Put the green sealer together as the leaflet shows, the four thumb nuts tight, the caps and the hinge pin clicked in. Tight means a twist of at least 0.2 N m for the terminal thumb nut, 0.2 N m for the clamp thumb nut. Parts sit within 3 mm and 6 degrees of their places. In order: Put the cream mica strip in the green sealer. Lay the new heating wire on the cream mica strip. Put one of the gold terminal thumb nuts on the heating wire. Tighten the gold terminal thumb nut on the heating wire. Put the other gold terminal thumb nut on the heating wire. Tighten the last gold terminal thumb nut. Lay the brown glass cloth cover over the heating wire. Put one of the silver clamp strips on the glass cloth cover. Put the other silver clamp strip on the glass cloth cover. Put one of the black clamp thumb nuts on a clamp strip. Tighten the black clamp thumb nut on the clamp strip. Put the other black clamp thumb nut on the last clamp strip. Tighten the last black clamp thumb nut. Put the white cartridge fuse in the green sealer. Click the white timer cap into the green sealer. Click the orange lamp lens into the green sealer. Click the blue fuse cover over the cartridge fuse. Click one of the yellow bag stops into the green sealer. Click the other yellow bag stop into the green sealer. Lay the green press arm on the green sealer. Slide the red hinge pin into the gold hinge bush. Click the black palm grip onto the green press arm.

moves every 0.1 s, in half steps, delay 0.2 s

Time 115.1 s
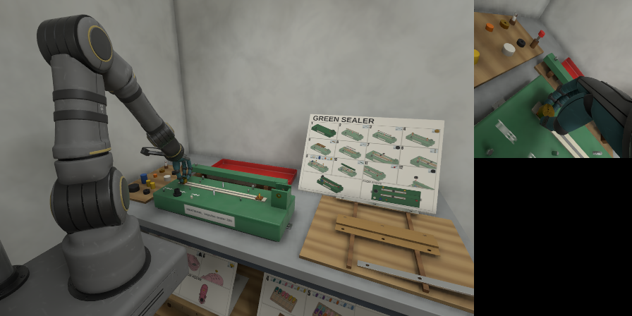C520 R447584448499600500538500593016t511524604i520553606m505552604e430483366

R501498502499622498500
R499498503500636496500
R499498503498640497500
R499498503499636498500
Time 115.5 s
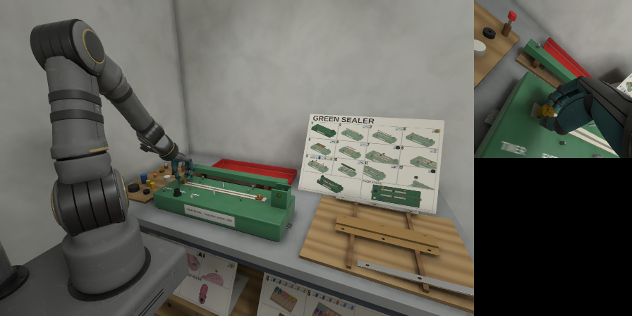C520 R448584448499600500574501567016t512524604i520553606m505552604e424485370

R499500503497600499500
R499498503497558499500
R499498503
Rt507522493m500493498
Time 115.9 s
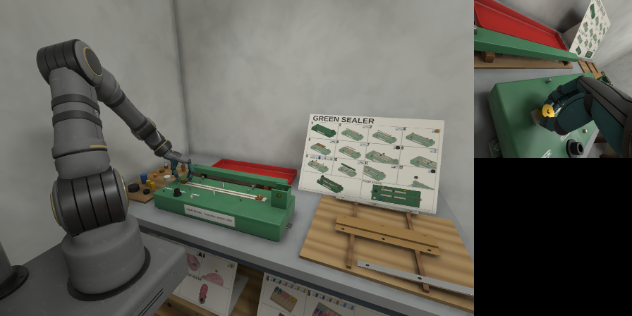C520 R447584448500600501600500498016t511524604i520552606m505552604e417492381

R499498503500500500500
hold
hold
hold
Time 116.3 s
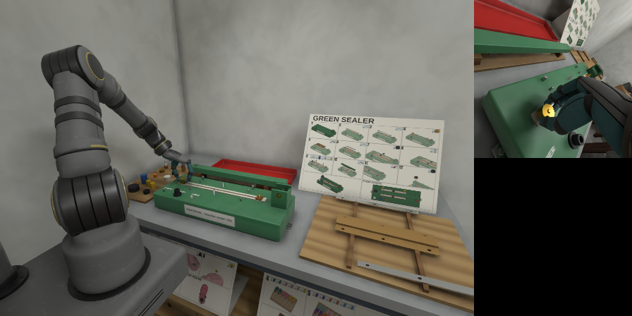C520 R447584448500600500599500488016t511524604i520553606m505552605e416493383

R502498503499530498500
R502498503499562498500
R502500503497590499500
R502500503498600501500
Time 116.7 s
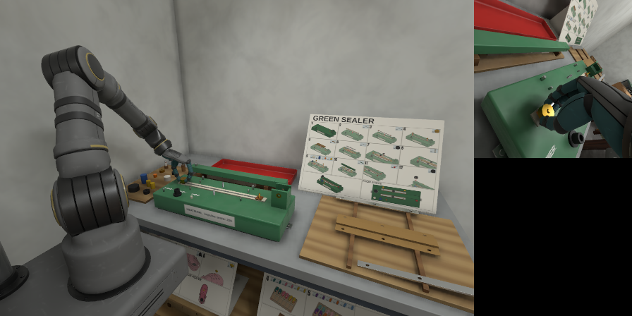C520 R447584448500600501598500481016t512524604i520553606m505552605e416493384

R502500503498602501500
R502498503498596501500
R502498503498568501500
R501498502498538501500
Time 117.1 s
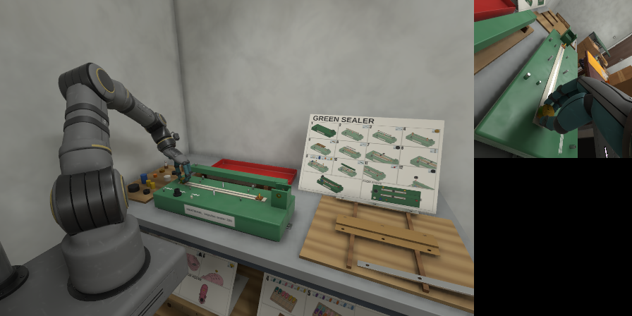C520 R447584448500600501573500432016t511524604i520553606m505553605e415501393

hold
R503498501
hold
hold
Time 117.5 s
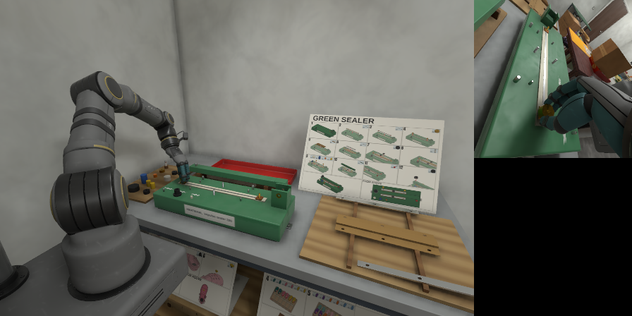C520 R447584448500600500556500417016t511525604i521553606m505553605e417506398

R503500501500496500500t504511497i498493498m500496498
R503500501500492500500t500501500i500500501m500499500
R503498501500484500500t500499500i500501500m500501500
R503498501500470500500t500499500i500501500m500502500
R503500501500436500500t501498500i500502499m500502500
R501500502500402500500t501498500i500503500m500503500
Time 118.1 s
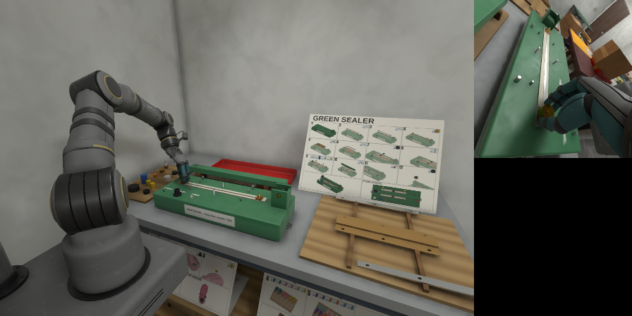C520 R447584448500600501558500419019t511523605i520555607m504554606e417505397

R500498500500378500500t501495500i500506500m500506500
R500498500499368498500t501496500i500505500m501506500
R499498498499366498500t501498500i500503500m501503500
R499500498499364498500
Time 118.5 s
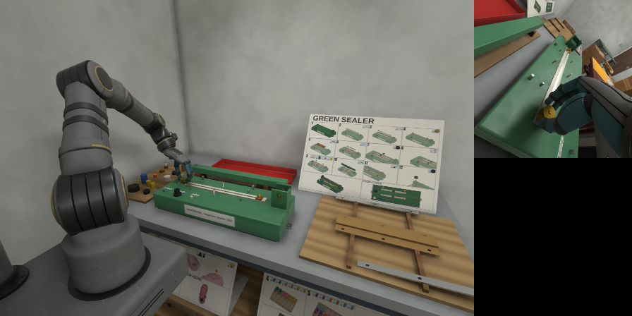C520 R448584449500600501588501452025t511520605i520558606m504558606e415499390

R499500498500364500500
R502500499500364500500
R500500500501366502500i500499499
R499500498500374500500
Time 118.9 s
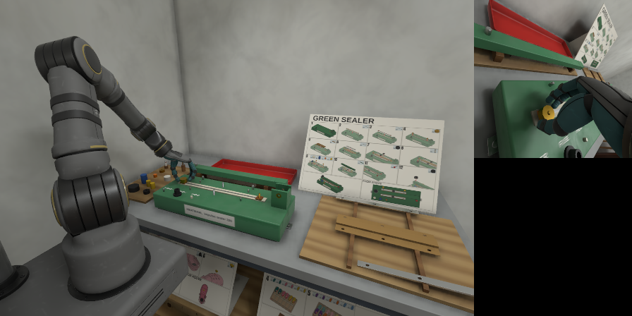C520 R448584449500600500596500527030t512518605i520561606m505561606e419489377

R502498499501408502500
R502498499
hold
hold
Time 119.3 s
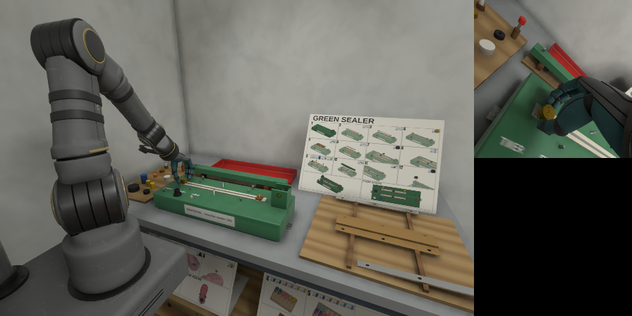C520 R447584448500600499555500584030t512518605i520560605m505561606e427484368

R503500501500500500500
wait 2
R503498501500502500500t500505500i500496500m500494500
hold
R501500502500504500500t500505500i500496500m500494500
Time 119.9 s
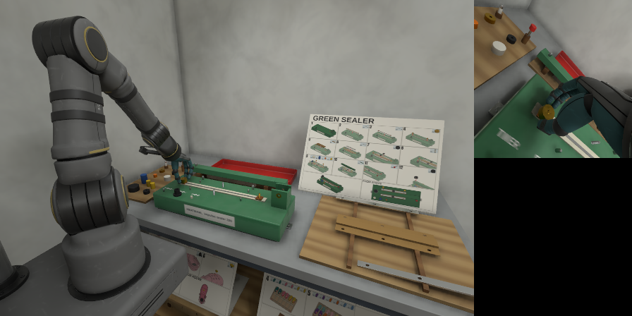C520 R447584448500600500548500588030t512518605i520560605m505561606e428484367

R500500500500504500500i500496500m500494500
R500500500500506500500t501500500i500496501m500494500
R502500499500510500500i500496500m500499499
R502500499500524500500i499495500
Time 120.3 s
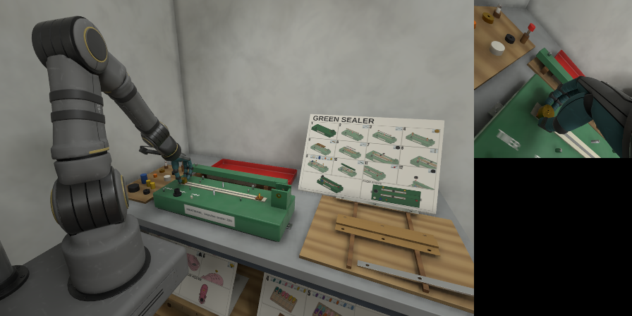C520 R447584448500600500550500587021t512522605i520555605m505555606e428484367

R502500499500540500500t500503499i499498499m500496498
R502500499500562500500t500511497i499495498m500492497
R502500499500582500500t501519495i498491497m499488496
R502500499500594500500t503523492i498489496m499486495
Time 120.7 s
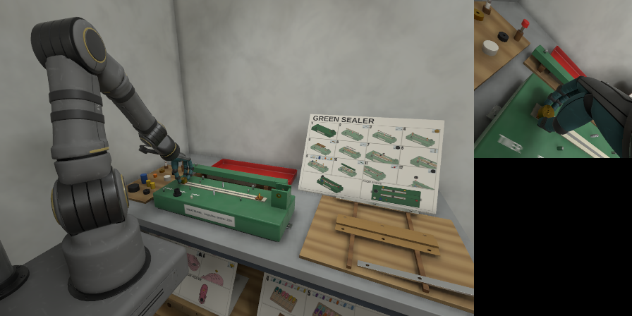C520 R447584448500600500559500581020t513522605i520553606m506555606e426484368

R502500499500600500500t503519494i498491497m499488496
R502500499500600500500t504519494
R502500499500596500500i498491497
R501500497498568501500t505520493m499488495
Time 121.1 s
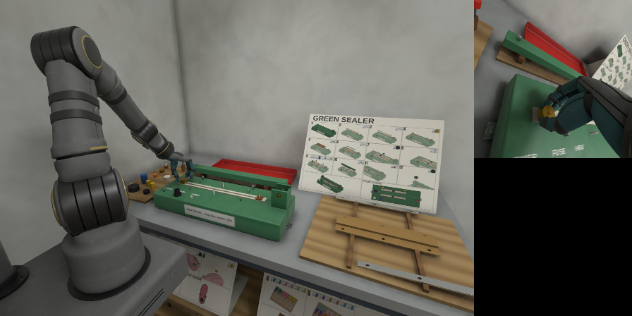C520 R447584449500600500590500544016t511523604i520551605m505553606e421487374

R501500497498538501500t507522492i498490496m499487494
hold
Ri498489496
Rt509521493
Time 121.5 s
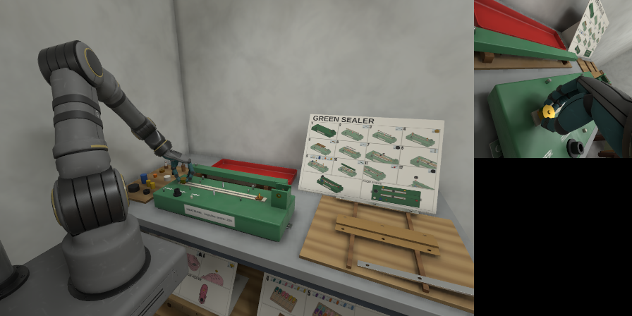C520 R447584448500600500600500502016t508524604i521552605m505553606e417492381

hold
R500498500500520500500
R501498502500558500500
R501498502500592500500
R501500502500612500500t510521492
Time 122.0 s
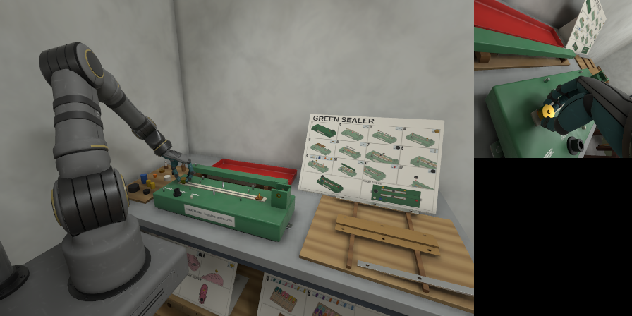C520 R447584448500600500600500496015t509524604i522552605m505552606e417492382

R500500500500620500500
R500498500500622500500
R501498502500602500500t513521492i496489496
R502498503500564500500
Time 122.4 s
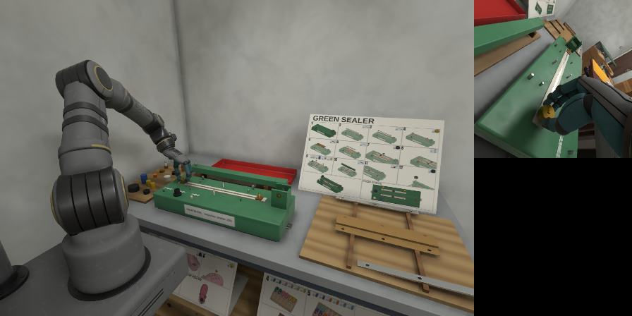C520 R447584448500600500579500439015t507525604i522551605m505553606e415500391

Rt516520493i496487495
R500500500501510502500
hold
hold
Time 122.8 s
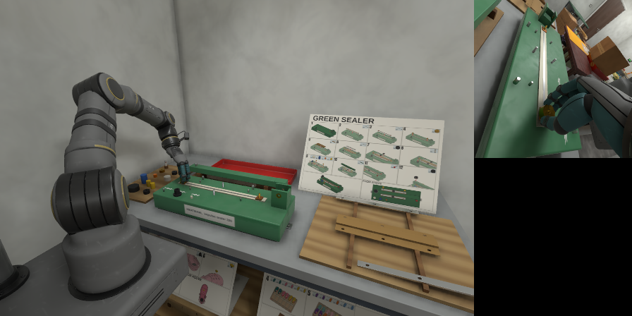C520 R447584449501600500553500415015t511525604i521552605m504553606e417507398

R502500499500500500500t507515495i497490497m500490496
R502500499500496500500t502505499i499497499m500496499
R502500499500486500500t500499500i500501500m500501500
R502500499500472500500t500499500i500502500m500501500
R502500499500440500500t501498500i500502500m500502500
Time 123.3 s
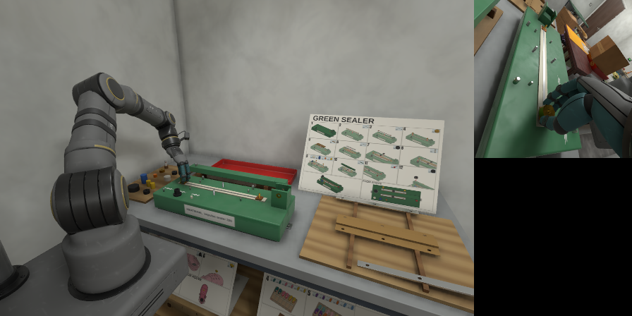C520 R447584448500600500553500415016t512525604i522552605m504553606e417507398

R502498499500408500500t501498500i500502500m500502500
R502498499500386500500t500495500i500507500m500507500
R500498500500376500500t500495500i499506500m501506499
R500498500500374500500i498504500m501504499
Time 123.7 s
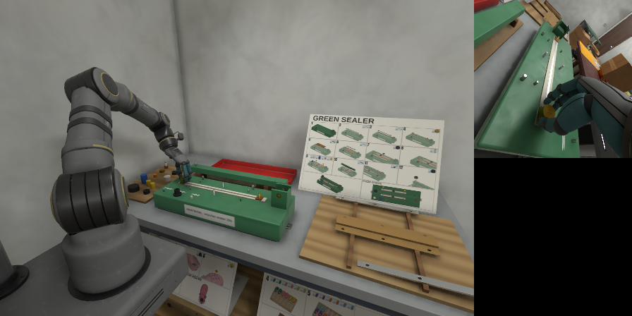C520 R447584448500600500574500433021t512522604i522554605m504556606e415503394

R500500500500372500500t501499500m501500499
R502500499500372500500
R499500498500380500500
R499500498501414502500
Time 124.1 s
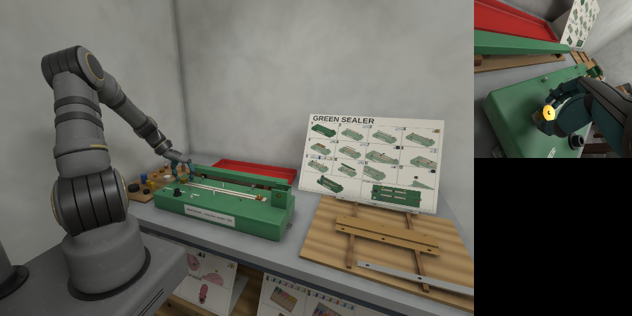C520 R448584449500600500600500498030t512518604i521560605m505561605e416492382

R499500498501454502500
hold
hold
R503498501500500500500
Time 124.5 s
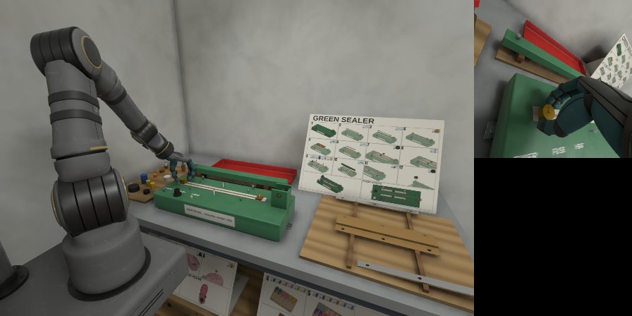C520 R447584448500600500586500550030t513518604i520560605m505560605e421486373

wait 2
R502500499500502500500t500504500i500495500m500495500
hold
R503500501500504500500i500494500
R503500501500504500500t500503500i500494500m500495500
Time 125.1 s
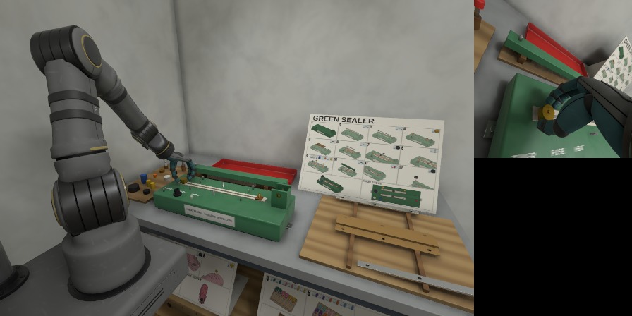C520 R447584448500600500586500552028t513519604i520559605m505559605e422486372

R503500501500506500500t500503500i500494500m500495500
R500500500500510500500t500498500i499499499
R500500500500522500500t500503499i499497499m500499499
R500500500500540500500t501512497i498493498m500496498
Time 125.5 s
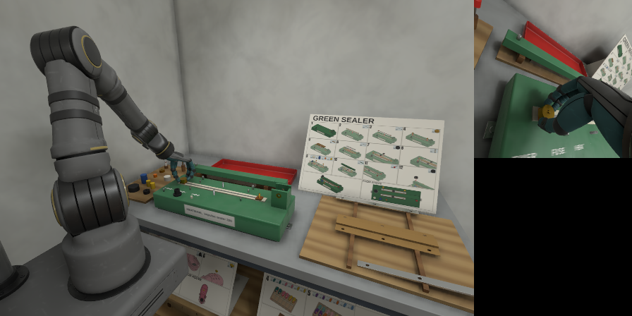C520 R447584448500600500587500550020t513521604i521553606m505554605e421486373

R500498500500572500500t502520494i498489497m500492496
R502498499500600500500t503521493i498489496m500490495
R502500499500622500500t503518495i498490497m500491496
R501500497500622500500t503514497i499493498m499492497
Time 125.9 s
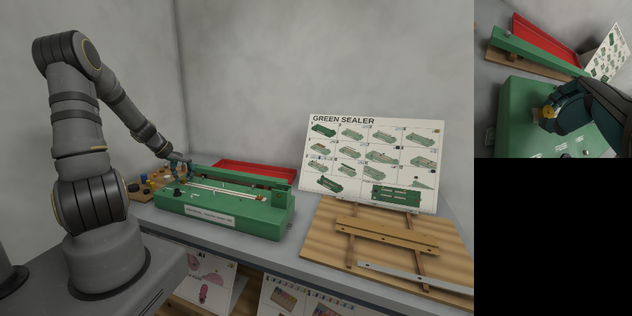C520 R447584448500600500595500531018t511523604i520552606m505553605e419488376

R500500496498590501500t505515496i499493498m499489496
R499500494498550501500t508518495m498487495
Rt510519494i498492497m499486494
Ri497492497
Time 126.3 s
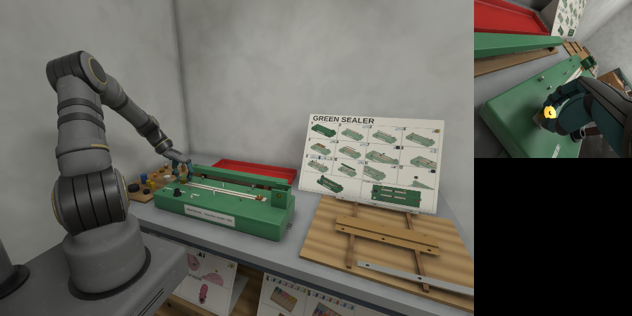C520 R447584449500600500595500468016t507525604i521550605m505555606e415496387

Rt511518494
Rt512518494i497491497
Rt506509498i498496499m500492498
R501498495t499500500i501500500m500499500
Rt500499500i500501500m500501500
Rt500498500i500502500m500501500
Rt501498500i499502500m500502500
Rt501497500i499502500m500503500
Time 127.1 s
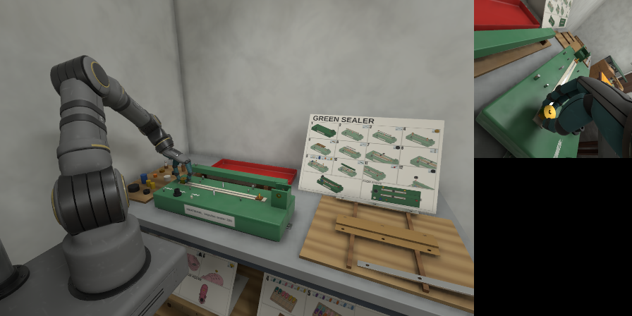C520 R447584449500600500592500460017t506524604i523551606m505556606e415498389

Rt503495500i500507499m500504499
Rt504496501i499508499
Rt504498501i498507499m500501499
Rt503499501i498502500
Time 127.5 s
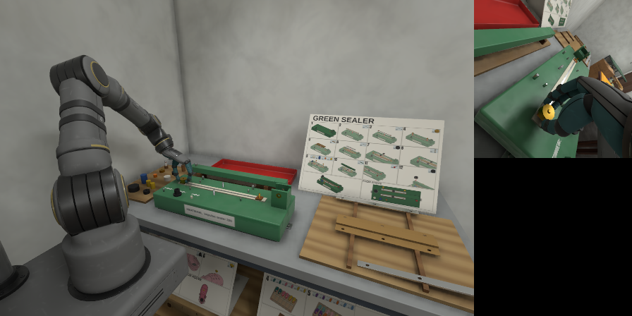C520 R447584448500600500592500460024t508521604i522555606m505559606e415498389

Rt502500500
hold
Rt501500500
R502496499
R502484499
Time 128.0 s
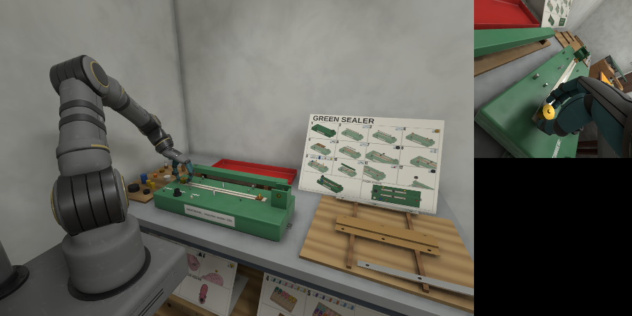C520 R447584448500600500592500460029t512519604i520561605m505560605e415498389

R502468499
R503462501
hold
hold
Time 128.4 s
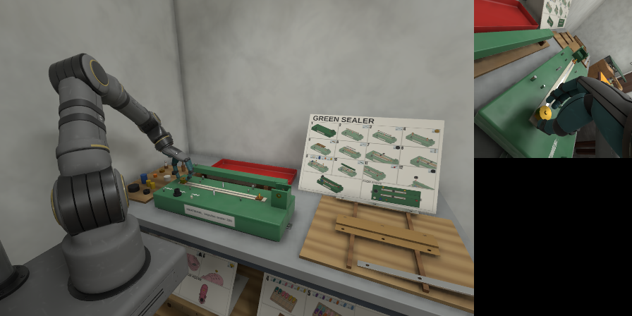C520 R447581448500600500592500460030t512518604i520560605m505560605e415497388

hold
hold
R492500514500480500500t500498500i500502500m500502500
R483504529500460500500
R471506545500438500500t500498500
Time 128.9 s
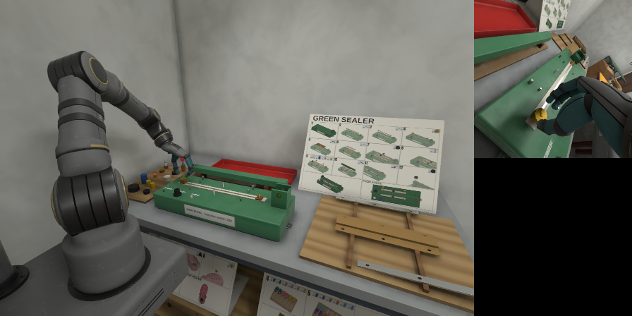C520 R447578448500600500592500460030t512518605i520560605m505560605e416496387

R465508554500426500500
R463508558502418499500
R459510560502416499500
R459510560503414501500
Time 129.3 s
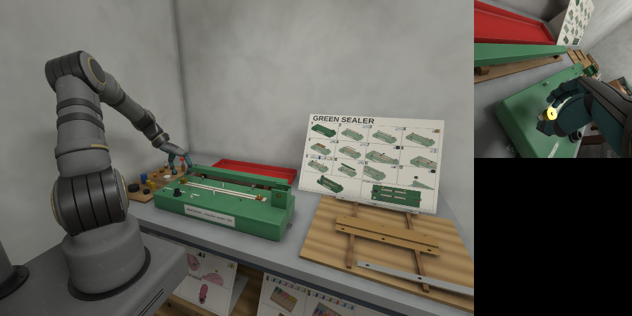C520 R443579455500600499599500488033t512517604i520562605m505562605e415495386

R460510562501414502500
R462508561501414502500
R462508561502416499500
R462508561502416499500
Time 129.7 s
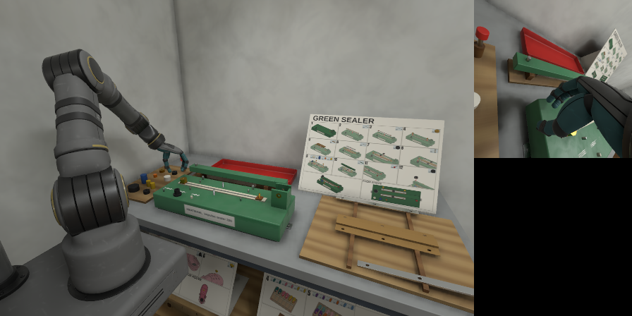C520 R437581465500600500594500535033t512517604i520562605m505562605e415495385

R460510562503414501500
R461510563501414502500
R463508562501414502500
R462508561501414502500
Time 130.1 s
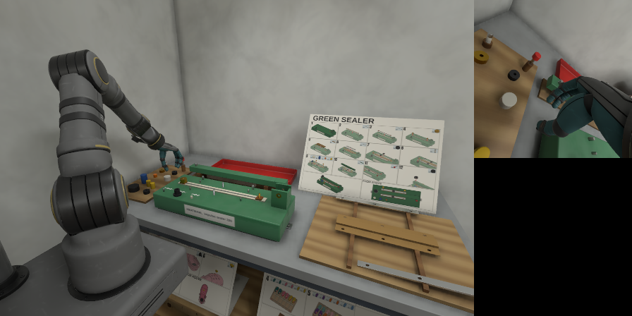C520 R430583475501600500567499575033t512516604i520562605m505562605e417495386

R462508561503414501500
R462510561503416501500
R463510562501416502500
R463508562502416503500
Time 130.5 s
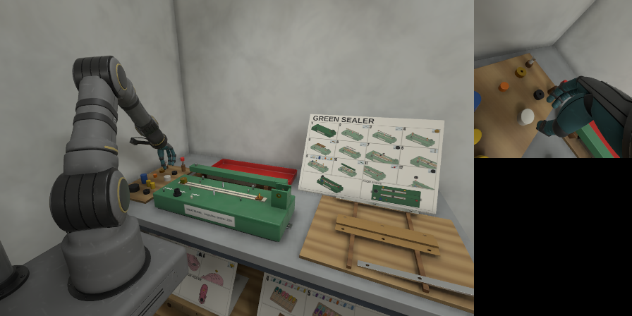C520 R423585485501600500523500597033t512516604i520562605m505562605e426497391

R464504564502414503500
R464502564503414505500
R466504563502418503500
R474510553502430503500
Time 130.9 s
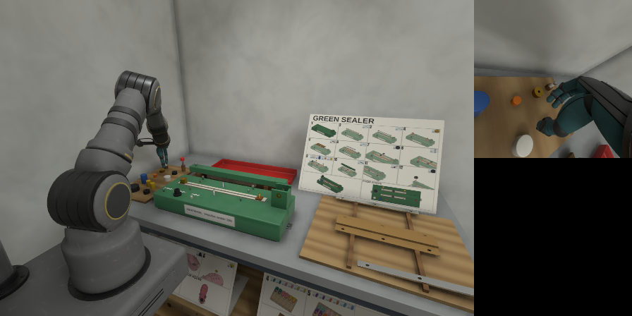C520 R416587495501600500475500597033t512516604i520562605m505562605e442508400

R482516539502446503500
R490514522502466503500
R496508509
hold
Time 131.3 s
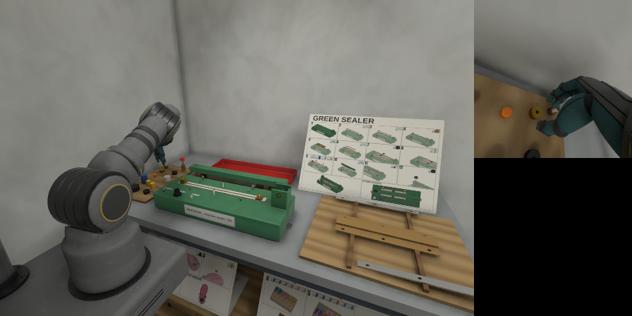C520 R411588504500600501438499578033t512516604i520562605m505562605e446528409

hold
R502500499
hold
R500510500
R498530501498500501500
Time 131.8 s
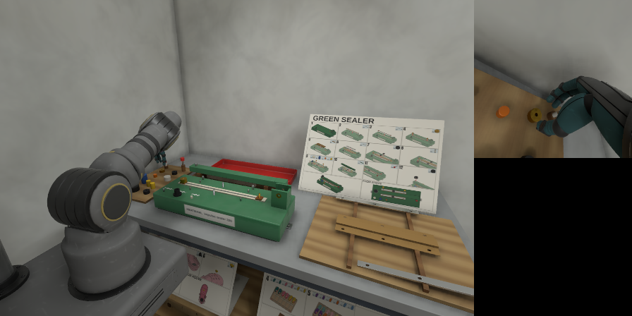C520 R410589506499600502432498574033t512516604i520562605m505562605e445532411

R497546502
R497552502
R498542501
R500524500
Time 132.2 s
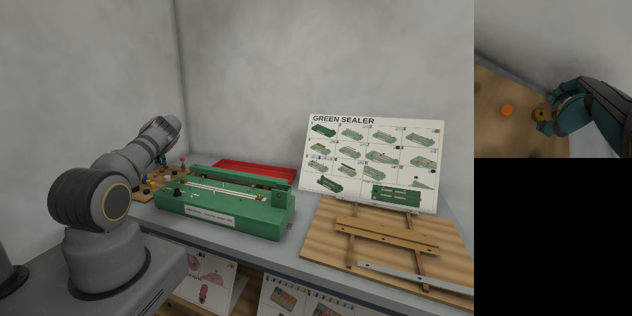C520 R410594506499600501432498574033t512516604i520562605m505562605e444535412

hold
hold
hold
Rt500506500i500496500m500495500
hold
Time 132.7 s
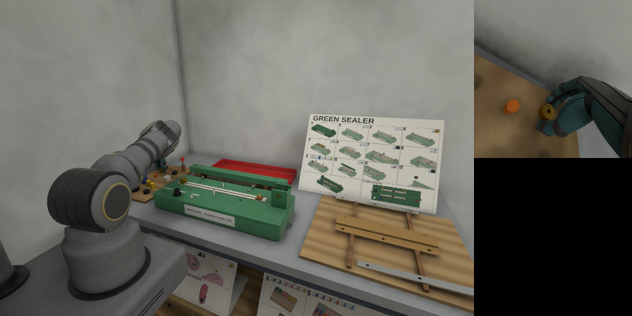C520 R409598506499600501432498574033t512517604i520562605m505562605e443538412

Ri500496500
Rt500505500i500496500m500495500
Rt500505500i500496500m500495500
Rt500505500i500496500m500495500
